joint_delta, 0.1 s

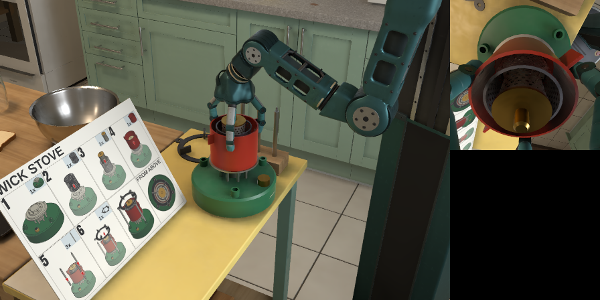R joints 67 2 115 -7 -77 -170, 213 -341 187, 0 0 -100, -21 98 0, 110, tips 0 -65 153, 54 31 153, -55 32 153. Torso joints 837. Base. Camera 903 501 817, -52 -67 -53, -78 62 -1

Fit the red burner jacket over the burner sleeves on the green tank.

R501499500501501500502t500499500i501501501m499501501 B500500500
